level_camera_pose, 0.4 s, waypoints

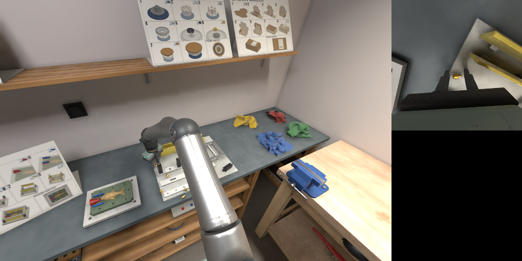R -242 717 621, 0 100 0, 55 0 83, 34. Base. Camera 1604, 0 60 80, 100 0 0
R440679405500600500555500583034 B500500500

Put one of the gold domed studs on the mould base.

R440680405500600500555500583031
